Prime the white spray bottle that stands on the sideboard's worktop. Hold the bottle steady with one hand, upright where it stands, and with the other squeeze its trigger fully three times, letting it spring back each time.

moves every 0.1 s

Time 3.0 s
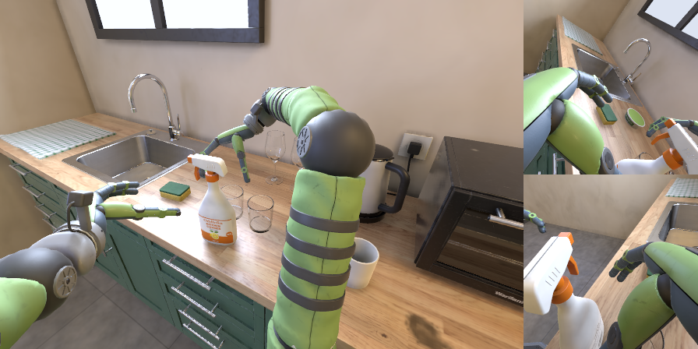C531 R474586395484582445405501530118t515472641i523610644m506610644e526534329 L443574351549537579584504446118t515527641i523390644m506390644e447526203

R501509501492497504500 L541507519515485492500e572509527
R500509501492497503500 L541507519515484492500
R501508501493497503500 L537506516514485493500
R500505500495498502500 L526503510510489495500
hold
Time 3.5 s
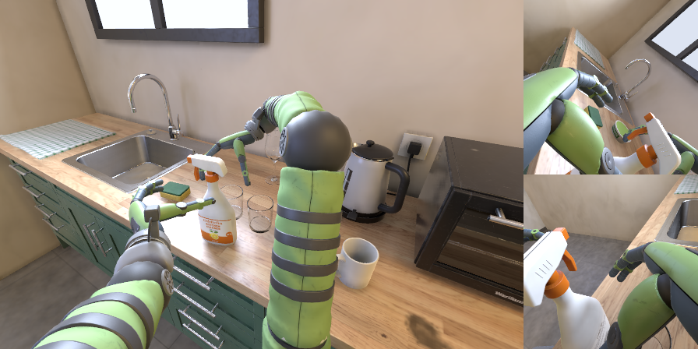C531 R474589395483575436403500526118t515472641i523610644m506610644e520536334 L457576359535517592593503464118t515527641i523390644m506390644e473531212

hold
L502500500501499500500
hold
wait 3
R500499498 L500499498
R500498497 L500499497
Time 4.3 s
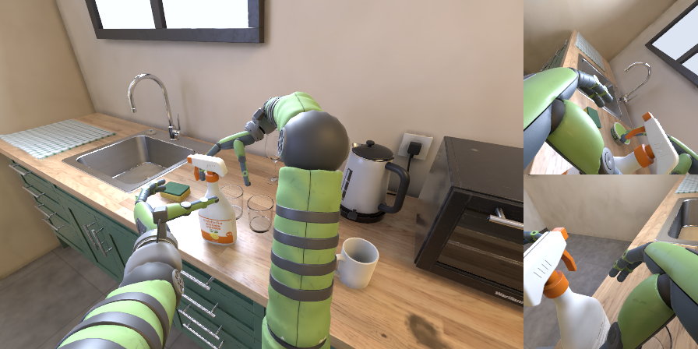C531 R474589395482574436403500526118t515472641i523610644m506610644e519536335 L458576360534516593594504465118t515527641i523390644m506390644e476532213

hold
R500498497
hold
hold
hold
Le495499500
